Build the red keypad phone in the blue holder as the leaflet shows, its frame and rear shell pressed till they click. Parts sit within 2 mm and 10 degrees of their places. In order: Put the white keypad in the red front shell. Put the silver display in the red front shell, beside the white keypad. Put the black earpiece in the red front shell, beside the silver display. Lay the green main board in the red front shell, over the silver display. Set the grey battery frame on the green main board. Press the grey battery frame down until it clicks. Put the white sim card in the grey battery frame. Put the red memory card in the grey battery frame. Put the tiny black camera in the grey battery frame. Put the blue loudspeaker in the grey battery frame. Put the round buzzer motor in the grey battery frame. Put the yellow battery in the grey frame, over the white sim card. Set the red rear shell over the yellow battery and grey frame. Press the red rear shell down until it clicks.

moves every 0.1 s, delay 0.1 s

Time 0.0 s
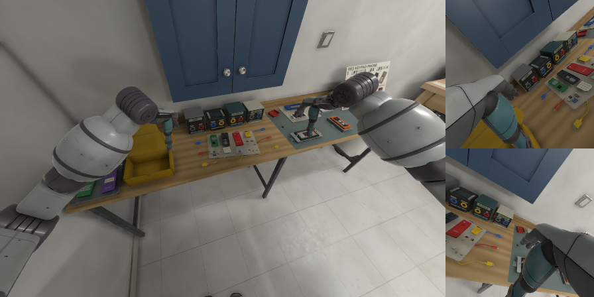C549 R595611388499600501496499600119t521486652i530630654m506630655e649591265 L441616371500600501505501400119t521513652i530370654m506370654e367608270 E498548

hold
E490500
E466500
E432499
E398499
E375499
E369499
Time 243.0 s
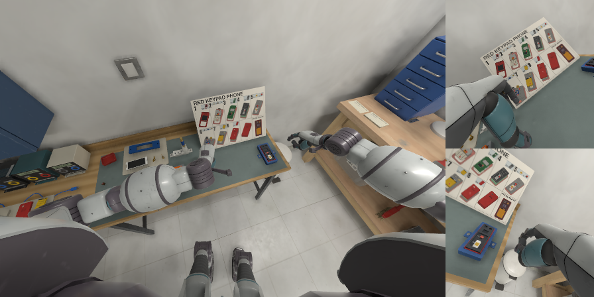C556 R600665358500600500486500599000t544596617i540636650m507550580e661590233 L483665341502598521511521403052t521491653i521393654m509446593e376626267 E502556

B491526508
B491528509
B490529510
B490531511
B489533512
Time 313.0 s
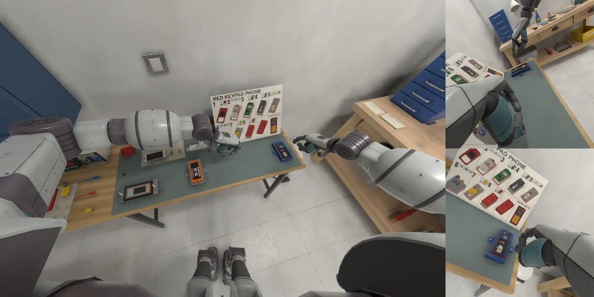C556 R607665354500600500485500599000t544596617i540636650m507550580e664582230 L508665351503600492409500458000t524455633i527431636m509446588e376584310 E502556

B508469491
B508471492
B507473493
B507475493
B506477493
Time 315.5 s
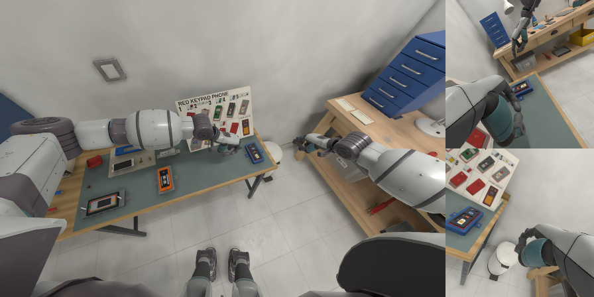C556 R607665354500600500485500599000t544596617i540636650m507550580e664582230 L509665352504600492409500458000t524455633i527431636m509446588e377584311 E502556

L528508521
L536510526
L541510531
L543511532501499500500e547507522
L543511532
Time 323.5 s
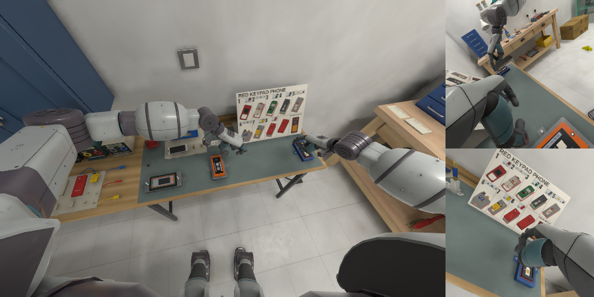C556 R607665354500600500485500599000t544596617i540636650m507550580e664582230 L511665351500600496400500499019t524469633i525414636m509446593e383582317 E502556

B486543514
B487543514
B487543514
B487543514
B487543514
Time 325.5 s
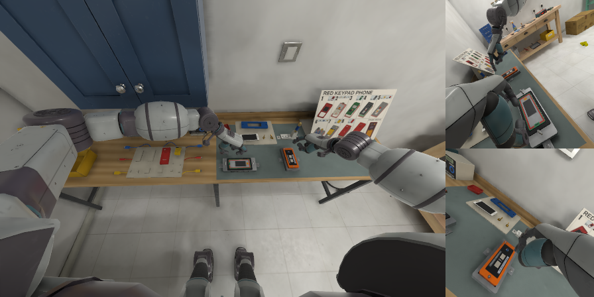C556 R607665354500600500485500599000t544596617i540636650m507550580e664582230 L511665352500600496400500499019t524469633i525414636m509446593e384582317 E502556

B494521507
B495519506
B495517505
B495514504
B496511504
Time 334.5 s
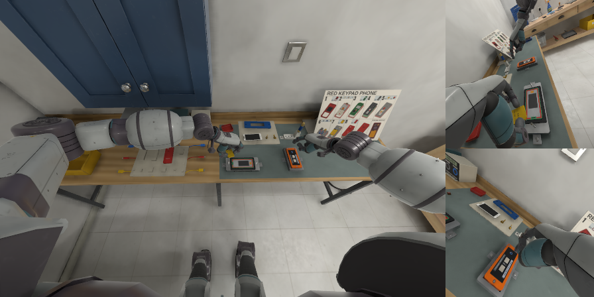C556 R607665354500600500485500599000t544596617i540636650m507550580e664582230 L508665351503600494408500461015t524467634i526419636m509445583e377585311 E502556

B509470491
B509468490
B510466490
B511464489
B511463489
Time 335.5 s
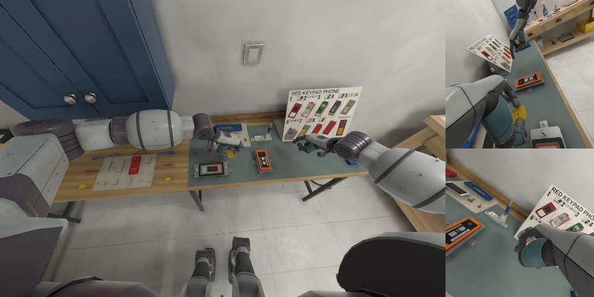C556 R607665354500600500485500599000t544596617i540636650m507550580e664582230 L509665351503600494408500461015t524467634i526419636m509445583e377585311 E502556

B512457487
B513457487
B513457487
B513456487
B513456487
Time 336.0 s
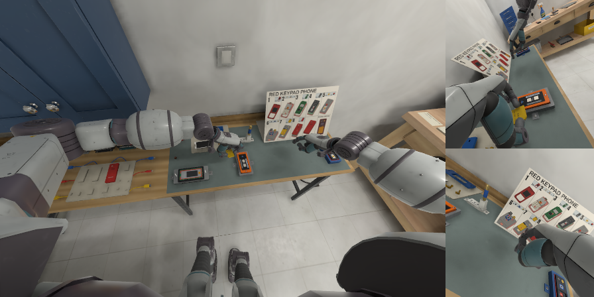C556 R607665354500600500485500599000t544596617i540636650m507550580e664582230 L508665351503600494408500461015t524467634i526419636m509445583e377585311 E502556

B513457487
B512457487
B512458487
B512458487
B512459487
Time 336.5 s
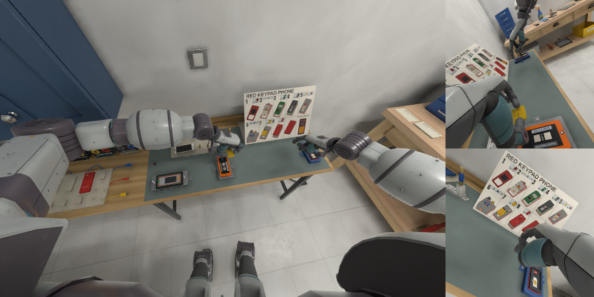C556 R607665354500600500485500599000t544596617i540636650m507550580e664582230 L508665351503600494408500461015t524467634i526419636m509445583e377585311 E502556

Lt501497499 B512460488
B512461489
B511462489
B510464489
B510465489
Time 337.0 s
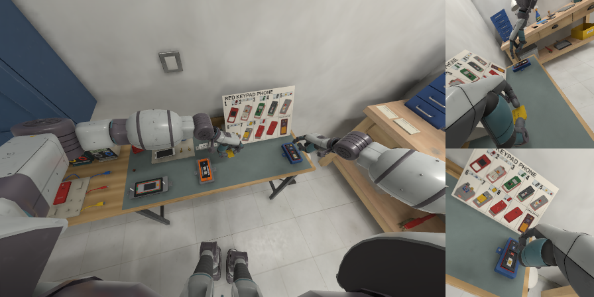C556 R607665354500600500485500599000t544596617i540636650m507550580e664582230 L508665351503600494408500461015t525467634i526419636m509445583e377585310 E502556

B510467490
B510468490
B509471491
B508472492
B507475493
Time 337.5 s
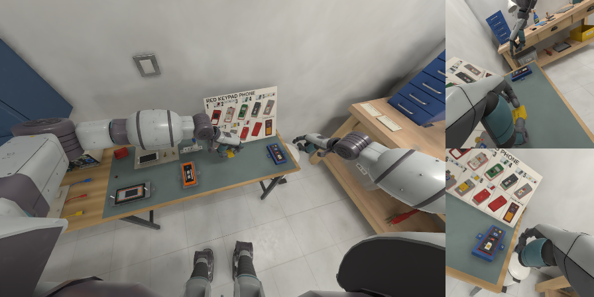C556 R607665354500600500485500599000t544596617i540636650m507550580e664582230 L508665351503600494408500461015t525467634i526419636m509445583e377585311 E502556

B507476493
B506479493
B506481494
B505484495
B504486496
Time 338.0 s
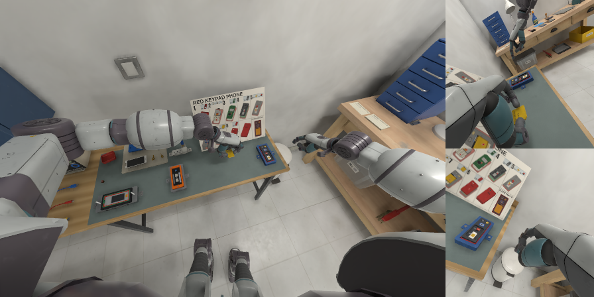C556 R606665354500600500485500599000t544596617i540636650m507550580e663582230 L508665351503600494408500461015t525467634i526419636m509445583e377585311 E502556

B503488496
B503491497
B502494498
B501496499
hold
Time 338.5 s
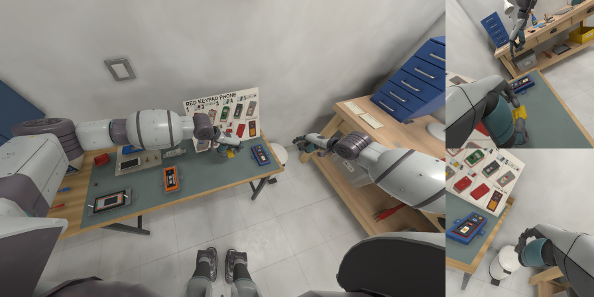C556 R606665354500600500485500599000t544596617i540636650m507550580e663582230 L508665351503600494408500461015t525467634i526419636m509445583e377585311 E502556

hold
hold
L507501501
L515503502
L528506503
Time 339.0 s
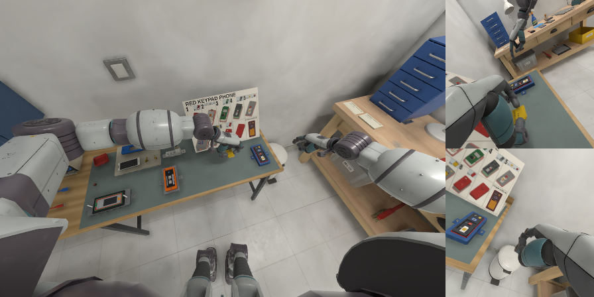C556 R607665354500600500485500599000t544596617i540636650m507550580e664582230 L509665352503600494408500461015t525467634i526419636m509445583e378585311 E502556

L537508504
L547509505500501500500
L552510507e547513520
L555511507501501500500
L554511506
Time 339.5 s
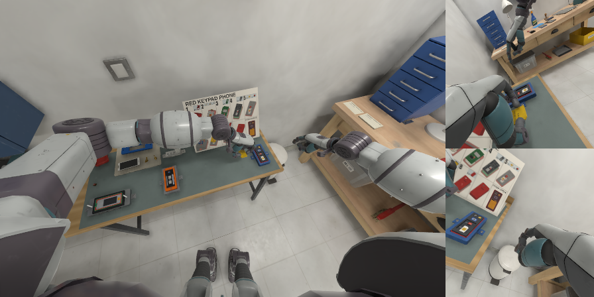C556 R607665354500600500485500599000t544596617i540636650m507550580e664582230 L529669354503600493408500462015t525467634i526419636m509445583e395592319 E502556

L551511505
L545511505
L534513504e535508506
L524515503
L513515502
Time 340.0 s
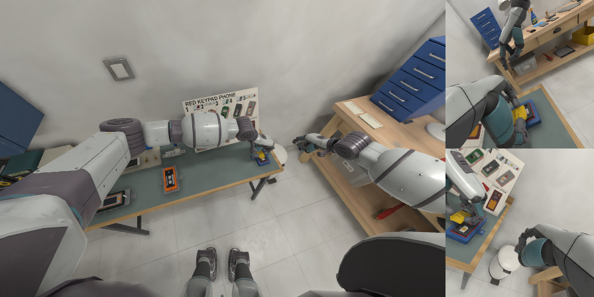C556 R607665354500600500485500599000t544596617i540636650m507550580e664582230 L552675356502600493407499462015t525467634i526419636m509445583e418598325 E502556

L505513500
L500507500
L499502500
L499501500500501500500
hold
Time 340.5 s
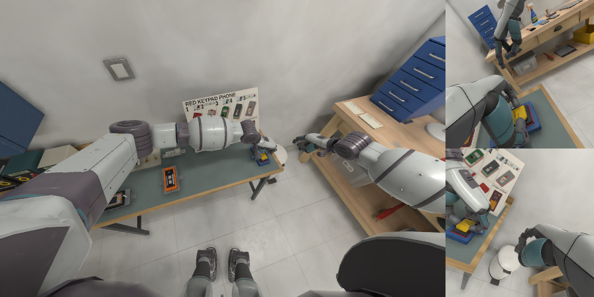C556 R607665354500600500485500599000t544596617i540636650m507550580e664582230 L556680357503600494407500462015t525467634i526419636m509445583e422601324 E502556

hold
hold
hold
L500503500497499499500
L500506501494499497500
L499506502
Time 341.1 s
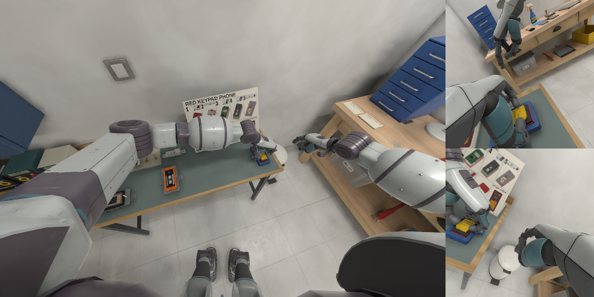C556 R607665354500600500485500599000t544596617i540636650m507550580e664582230 L556680357503600492407500463015t525467634i526419636m509445583e422601324 E502556

L499502502
L500501500503500501500
L500501499505500503500t500498499i500503499
L500501498505500502500t500499500i500501500
L500501500t500501500i500499500
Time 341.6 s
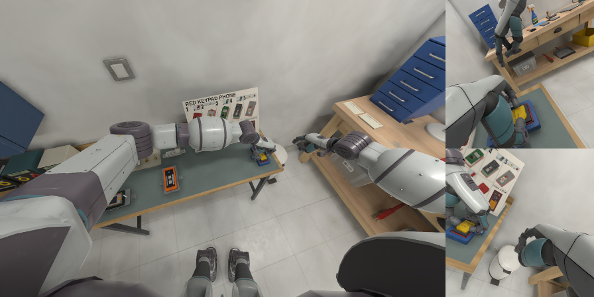C556 R607665354500600500485500599000t544596617i540636650m507550580e664582230 L556682357504600492407500462015t525467634i526419636m509445583e422601324 E502556

hold
Lt500501500i500498500
Lt500502500
Lt500503500i500496500
hold
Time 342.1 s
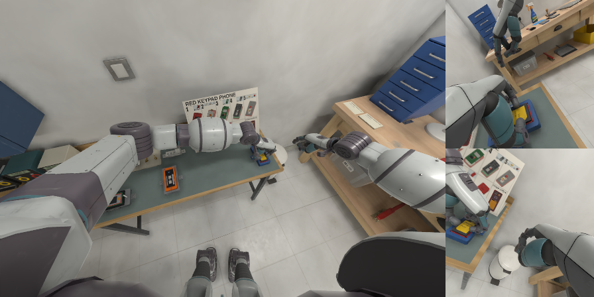C556 R607665354500600500485500599000t544596617i540636650m507550580e664582230 L556682357503600494407500462016t525468634i526418635m509445583e422602324 E502556

Lt500503501i499497501
Li499498501
hold
hold
Li500501500
hold
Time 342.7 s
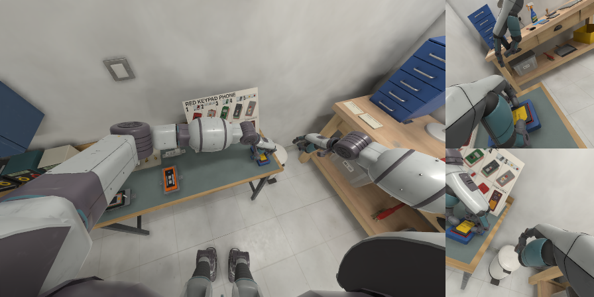C556 R607665354500600500485500599000t544596617i540636650m507550580e664582230 L556682358503600494407500462021t525471634i525414636m509445583e422602324 E502556

L500496500
L498489499
L489482498500501500500t500499500m500500502
L474479496t499497499i500500499m500500505e473484502
L459481494499504500500t499501499i499496499m500500507
L448484493499508500500t499506499i499492499m500500506
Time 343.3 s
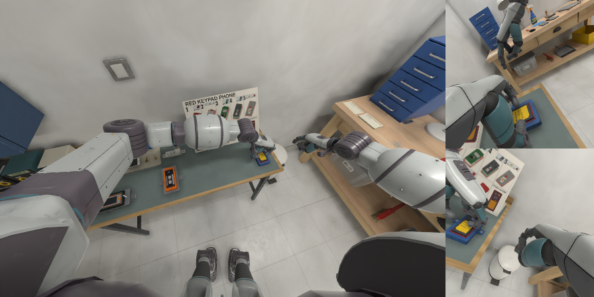C556 R607665354500600500485500599000t544596617i540636650m507550580e663582230 L551676357503600494407500463020t525471634i525415636m509446586e416598324 E502556

L443487492499512500500t500506500m500500504
L441487492498514500500
L443488493498514500500m500500501e454474490
L446489493498513500500m500500501e459477488
L453490493498510500500e464483487
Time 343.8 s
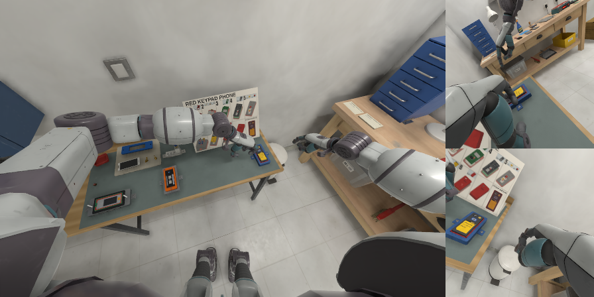C556 R607665354500600500485500599000t544596617i540636650m507550580e664582230 L524669353502600493402500481029t524476633i524408635m509446592e392587320 E502556

L461491494498507500500e471488487
L470494496e478492489
L480495498499502500500
L488498498
hold
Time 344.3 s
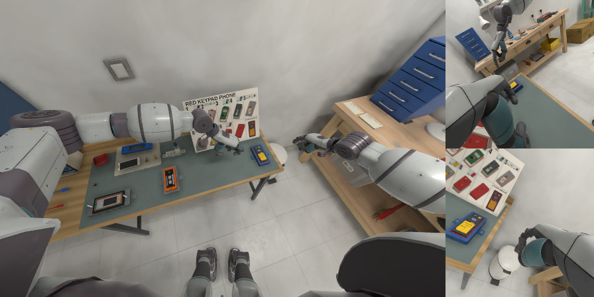C556 R607665354500600500485500599000t544596617i540636650m507550580e664582230 L505665350501600492400501492029t524476633i524408635m509446593e378581314 E502556

hold
hold
hold
hold
hold
B499502501
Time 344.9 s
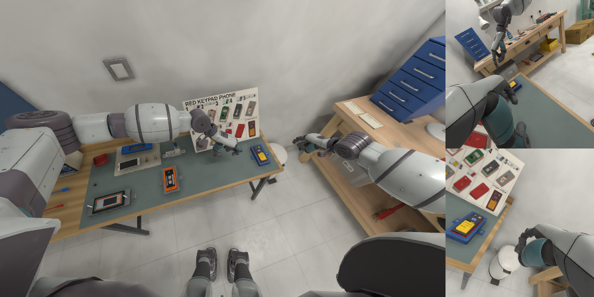C556 R607665354500600500485500599000t544596617i540636650m507550580e664582230 L504665349501600491400500492029t524476633i524408635m509446593e377580313 E502556

B499505501
B498507502
B497510503
B496512504
B495515504
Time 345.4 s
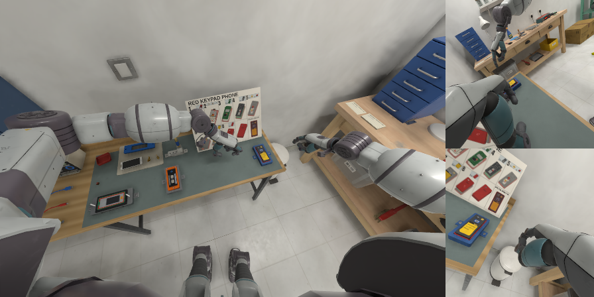C556 R607665354500600500485500599000t544596617i540636650m507550580e664582230 L504665349501600491400500492029t524476633i524408635m509446593e378580313 E502556

B495517505
B494520506
B494522507
B493524507
B492526508
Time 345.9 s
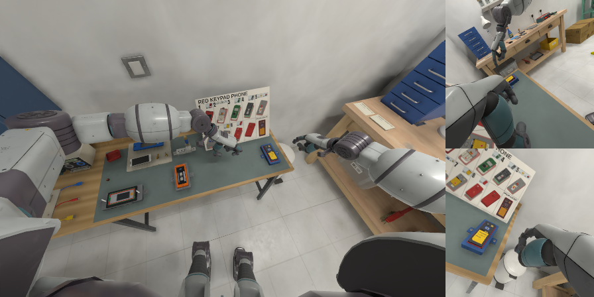C556 R607665354500600500485500599000t544596617i540636650m507550580e665582230 L504665349501600491400500492029t524476633i524408635m509446593e378580313 E502556

B491528508
B490529509
B490531509
B490533510
B489535510
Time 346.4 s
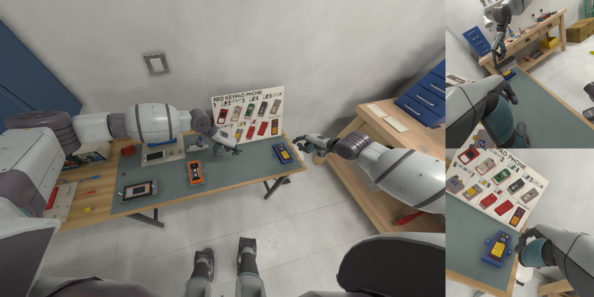C556 R607665354500600500485500599000t544596617i540636650m507550580e665582230 L504665349501600491400500492029t524476633i524408635m509446593e379580314 E502556

B489537511
B488538511
B488539512
B487540512
B487541512
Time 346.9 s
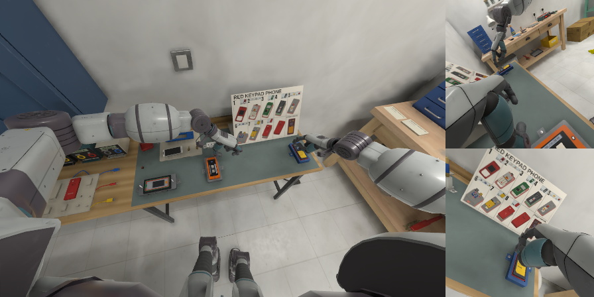C556 R607665354500600500485500599000t544596617i540636650m507550580e666582230 L504665349501600491400500492029t524476633i524408635m509446593e380580314 E502556

B487541512
B487542513
B487543513
B486543513
B486543513
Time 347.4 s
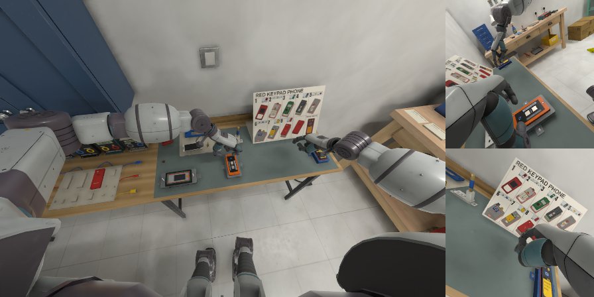C556 R607665354500600500485500599000t544596617i540636650m507550580e666582230 L504665349501600491400500492029t524476633i524408635m509446593e379580314 E502556

B486543513
B487543513
B487543513
B487542513
B487542512
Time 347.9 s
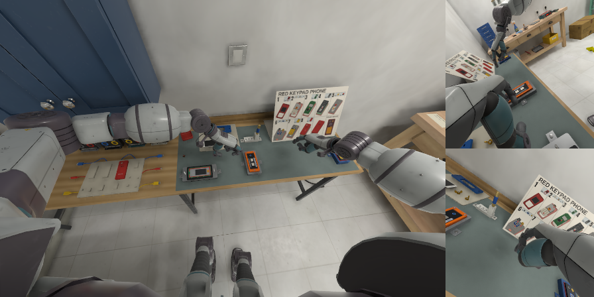C556 R607665354500600500485500599000t544596617i540636650m507550580e666582230 L504665349501600491400500492029t524476633i524408635m509446593e380580314 E502556

B487541512
B487540512
B488539512
B488538511
B489537511
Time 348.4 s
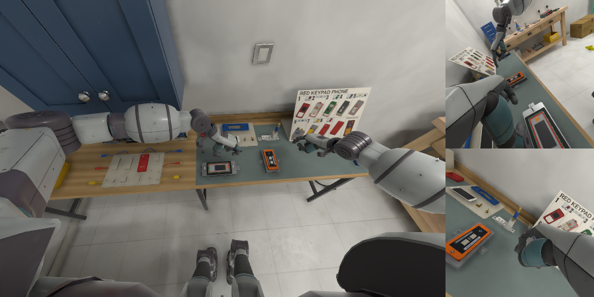C556 R607665354500600500485500599000t544596617i540636650m507550580e666582230 L504665349501600491400500492029t524476633i524408635m509446593e379580314 E502556

B489535511
B489534510
B490532509
B491530509
B491528509
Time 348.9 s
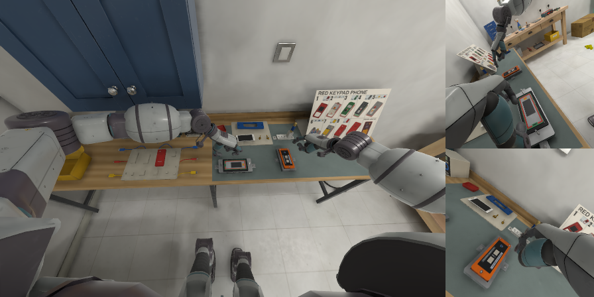C556 R607665354500600500485500599000t544596617i540636650m507550580e666582230 L504665349501600491400500492029t524476633i524408635m509446593e379580314 E502556

B491527508
B492525507
B493522506
B494520506
B495518506
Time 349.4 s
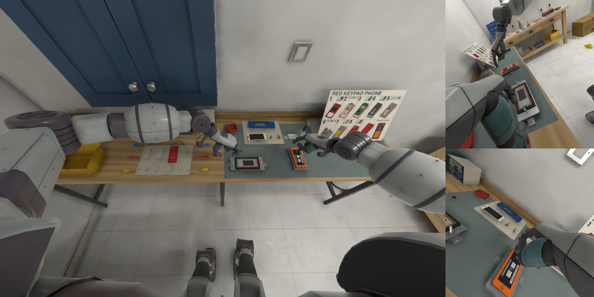C556 R607665354500600500485500599000t544596617i540636650m507550580e665582230 L504665349501600491400501492029t524476633i524408635m509446593e379580314 E502556

B496515505
B496513504
B497510503
B497508502
B498505501
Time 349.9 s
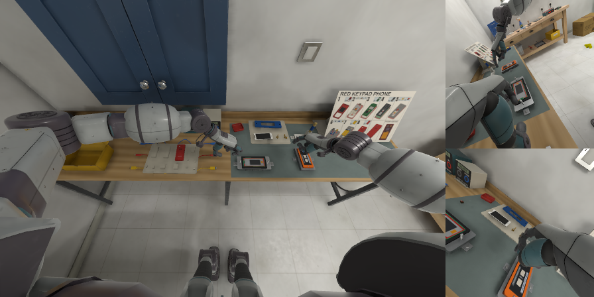C556 R607665354500600500485500599000t544596617i540636650m507550580e665582230 L504665349501600491400500492029t524476633i524408635m509446593e378580313 E502556

hold
hold
hold
L494501502
L485502504
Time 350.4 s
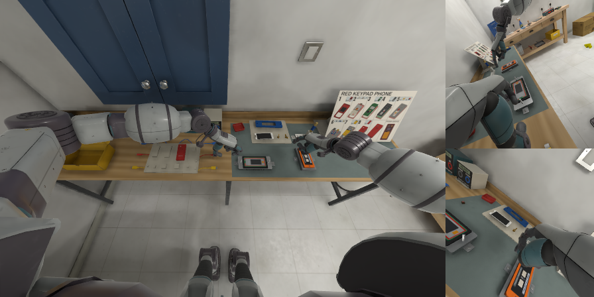C556 R607665354500600500485500599000t544596617i540636650m507550580e664582230 L504665349501600491400500492029t524476633i524407635m509446593e377580313 E502556

L473504507
L464506509
L454507512e476494481
L450508514e475493480
L447508515e476494479
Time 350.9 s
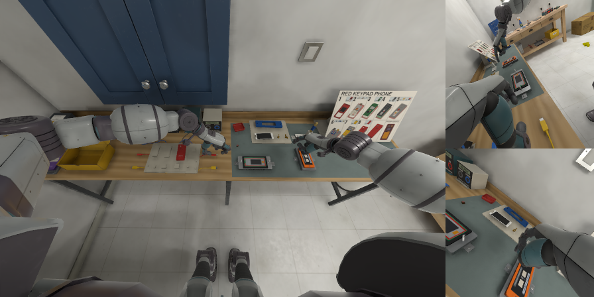C556 R607665354500600500485500599000t544596617i540636650m507550580e664582230 L487667353501600491400500492029t524476633i524407635m509446593e369579307 E502556

L447510514e478497479
L446508515e480496480
L446508515e482496481
L447508515500499501500e484497482
L448509514e486497484
